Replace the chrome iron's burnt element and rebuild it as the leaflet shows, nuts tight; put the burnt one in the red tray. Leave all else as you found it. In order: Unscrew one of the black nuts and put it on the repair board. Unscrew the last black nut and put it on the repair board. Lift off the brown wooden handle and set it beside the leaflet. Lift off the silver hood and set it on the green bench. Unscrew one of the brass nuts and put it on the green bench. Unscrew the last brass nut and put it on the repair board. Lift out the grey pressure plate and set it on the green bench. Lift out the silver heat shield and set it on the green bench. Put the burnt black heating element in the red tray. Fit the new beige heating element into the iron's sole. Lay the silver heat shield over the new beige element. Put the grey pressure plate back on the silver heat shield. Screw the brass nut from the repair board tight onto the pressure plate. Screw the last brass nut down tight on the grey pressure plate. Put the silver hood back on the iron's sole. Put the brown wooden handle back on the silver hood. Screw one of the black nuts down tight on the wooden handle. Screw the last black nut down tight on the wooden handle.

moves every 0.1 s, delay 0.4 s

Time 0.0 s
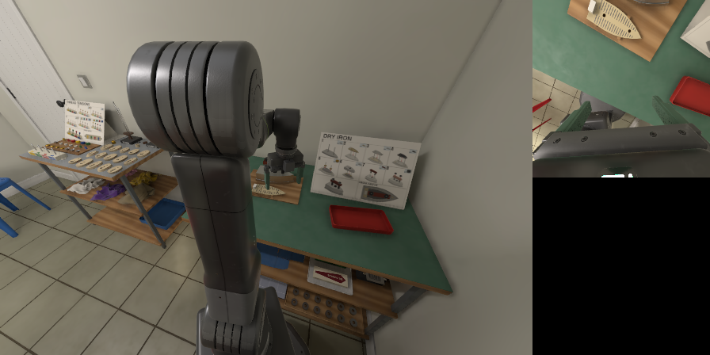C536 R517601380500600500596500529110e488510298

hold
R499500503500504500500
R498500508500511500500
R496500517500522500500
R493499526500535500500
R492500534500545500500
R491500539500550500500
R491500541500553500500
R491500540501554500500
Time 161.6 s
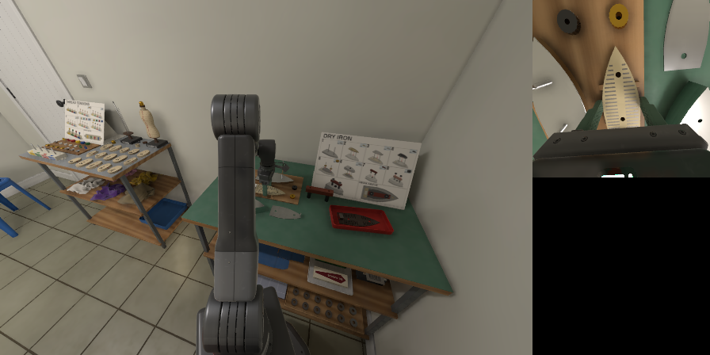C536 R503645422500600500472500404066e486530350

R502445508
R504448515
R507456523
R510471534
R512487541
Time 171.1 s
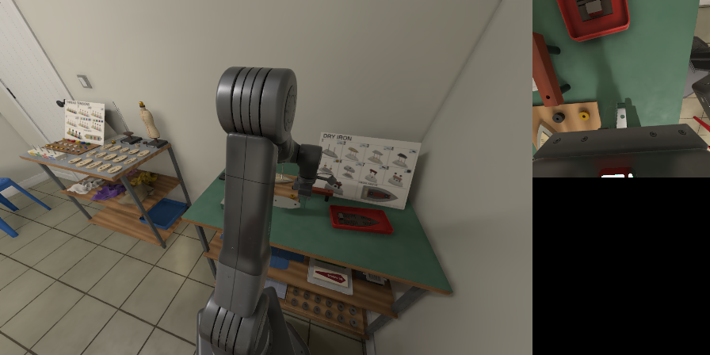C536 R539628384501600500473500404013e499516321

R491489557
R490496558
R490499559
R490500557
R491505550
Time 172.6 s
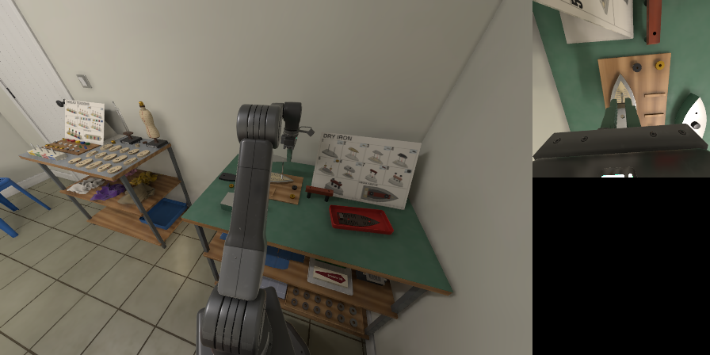C536 R529612443500600500473500404013e498538357

R500507498
R500504498
hold
hold
R499498499
R499499499
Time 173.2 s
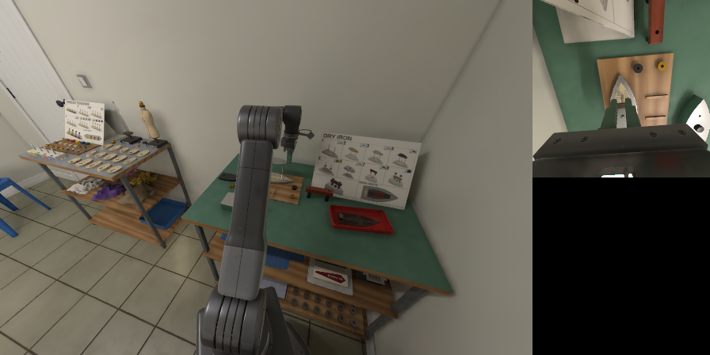C536 R530616443500600500473500404013e498538358

R499504499
R499512499
R499521499
R499527499
R499528499
R499526498
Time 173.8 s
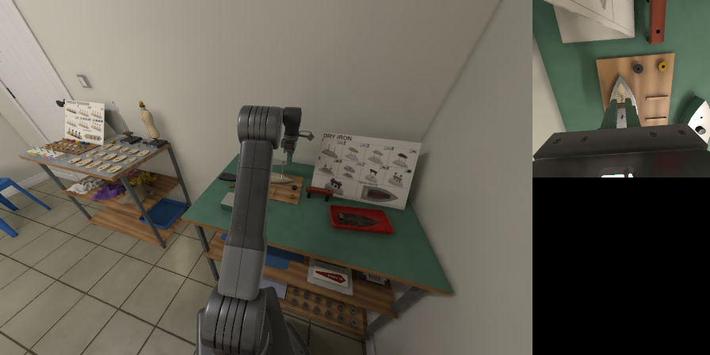C536 R530618443500600500473500404013e498539358

R499520499
R500515499
R500513499
R499512498
R499511498
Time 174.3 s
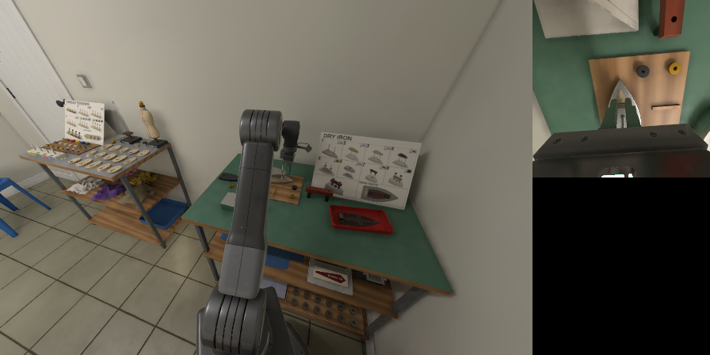C536 R530633443500600500473500404013e499542361

R499508499
R500504499
hold
hold
R499499499
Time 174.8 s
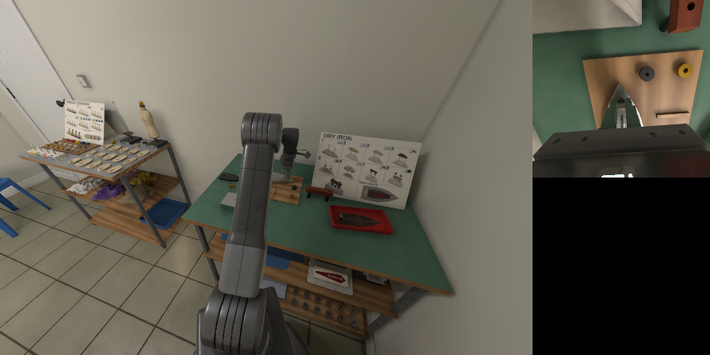C536 R530641443500600500473500404013e499544363

R499500499500500500516
hold
hold
hold
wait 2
R500492499
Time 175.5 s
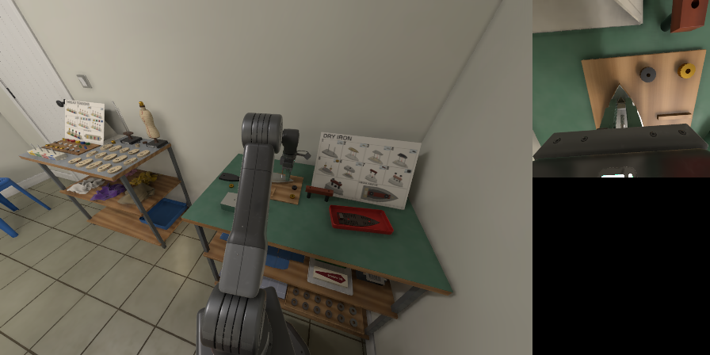C536 R530641443500600500473500404026e499545364

R500483499
R499468499
R499456500
R499448499
R497446499
R487455500
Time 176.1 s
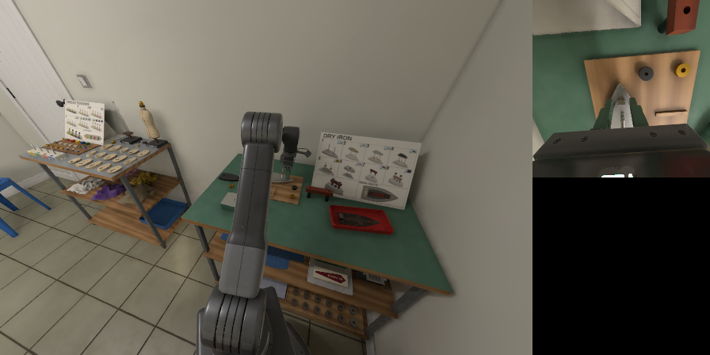C536 R530637443500600500473500404029e499544363

R475468502
R460483505
R448493506
R442499506
R441499506
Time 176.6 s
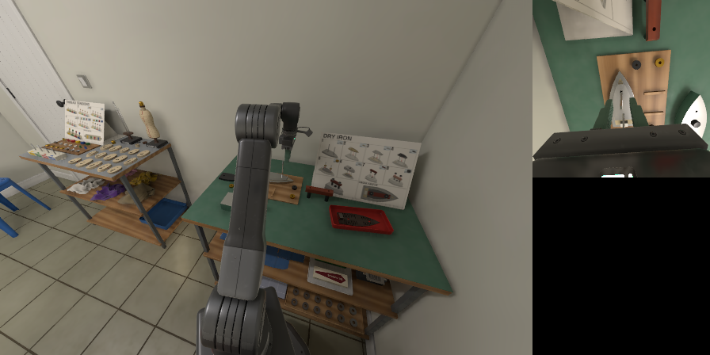C536 R526611443500600500473500404029e497537357

R441499506
R441500506500500500540
R441501507500500500540
R441503507500500501540
R442509506500500501540
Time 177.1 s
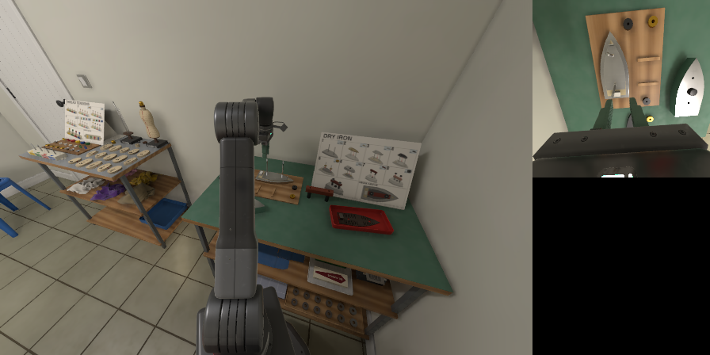C536 R497608447500600500473500404029e485536356

R445518506501500500530
R452530505
R461540504
R474544502
R486543501500500501500
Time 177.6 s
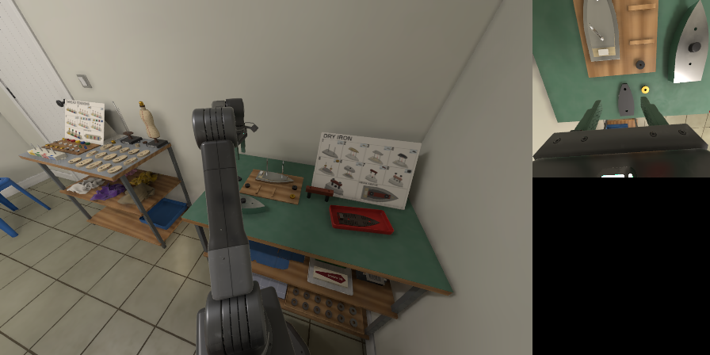C536 R465612451500600500473500404069e470540359

R495532500
R499520499
R500508499
hold
hold
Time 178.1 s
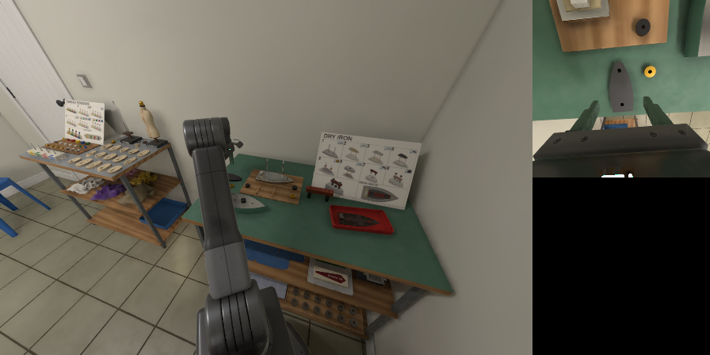C536 R447638456500600500472500404079e458552367

hold
R500499499
R500500499
R500506499
R501512499
R501516499
R500518499
R500516499500501500500
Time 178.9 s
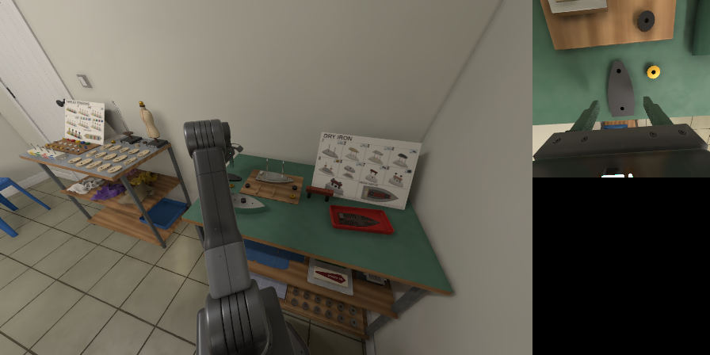C536 R447641456500600500472500404079e457554368

R500512499
hold
R500501499
hold
R500499499500500500460
